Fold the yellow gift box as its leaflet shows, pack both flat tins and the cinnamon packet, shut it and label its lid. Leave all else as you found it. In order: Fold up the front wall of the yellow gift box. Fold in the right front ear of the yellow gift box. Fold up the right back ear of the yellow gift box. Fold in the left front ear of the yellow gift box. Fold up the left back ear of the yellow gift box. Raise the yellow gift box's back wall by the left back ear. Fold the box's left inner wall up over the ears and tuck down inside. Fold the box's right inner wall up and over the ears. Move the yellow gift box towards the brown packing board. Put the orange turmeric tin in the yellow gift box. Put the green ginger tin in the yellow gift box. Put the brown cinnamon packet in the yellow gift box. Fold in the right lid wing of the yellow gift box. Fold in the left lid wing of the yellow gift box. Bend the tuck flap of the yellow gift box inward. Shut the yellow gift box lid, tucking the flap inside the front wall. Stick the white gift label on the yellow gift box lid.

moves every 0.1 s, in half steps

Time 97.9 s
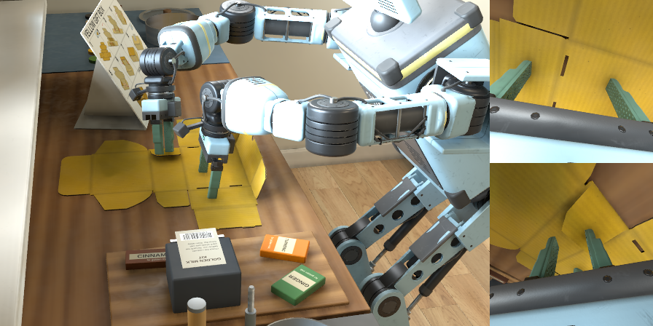C529 R456701627506593464539531587040e498644707 L484706597487599497478500597109e544642543

R496470525507492508500
R502472542518484516509
R510484556530474526500
R518500565541466532515
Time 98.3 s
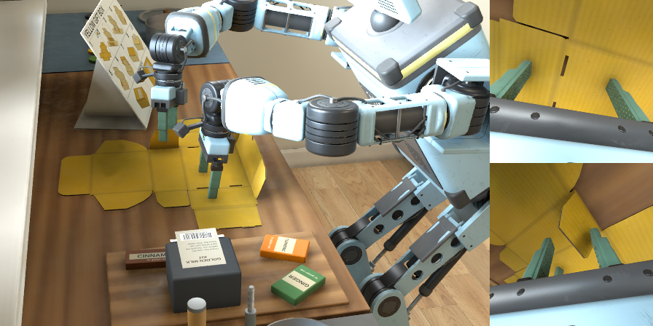C529 R458695637495598481521520596060e499637712 L484706597487599497478500597109e544642543

R535508556535464533500e512452533
R552508541524468531517
R569508529515474530500
R581510520509476530517
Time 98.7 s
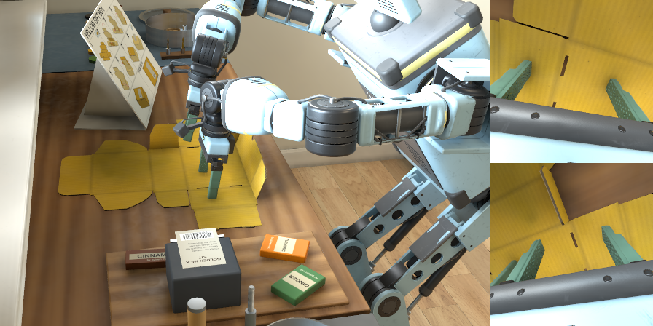C529 R471696645473596494496505600091e502628720 L484706597487599497478500597109e544642543

R582514516506478528500
R574516512507480523500
R548530510505488514500
R518540504502496504500
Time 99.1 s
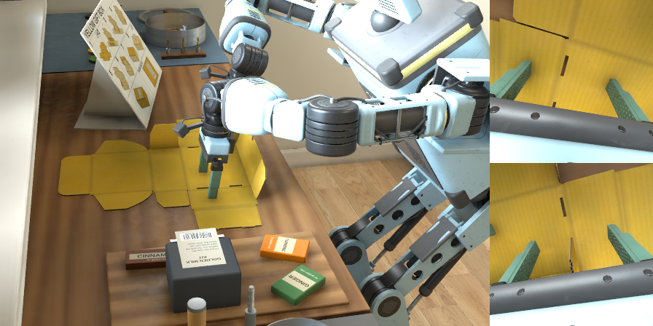C529 R485701647460591493484500599100e503626724 L484706597487599497478500597109e543642544

R484534498e495512491
R461518492e496506489
R452510493e497504490
R457512494e496510492
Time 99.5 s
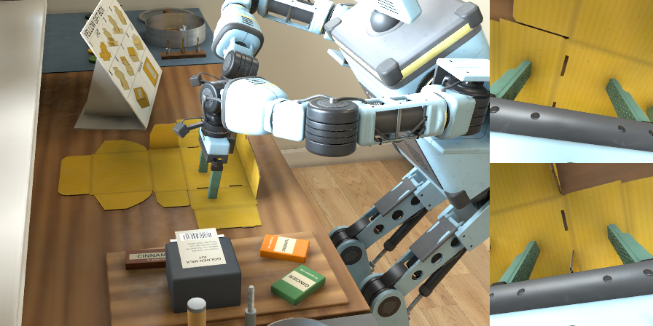C529 R479704646460591494484500599100e502628722 L484706597487599497478500597109e544642543

R474518495e495514496
R491524498e497510495
R499528502e497512495
R502532501e497510495
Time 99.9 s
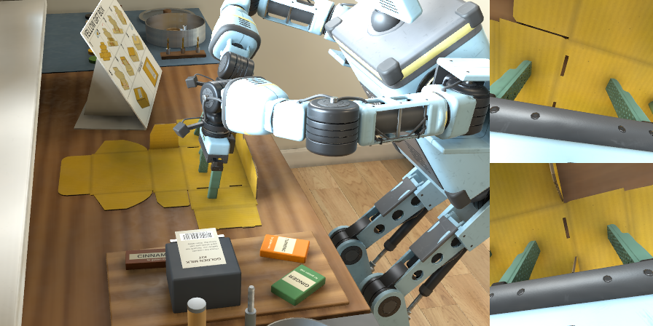C529 R476705646460591493484500599099e502629722 L484706597487599497478500597109e543642544

R502534501e497510495
Re495516496
hold
hold
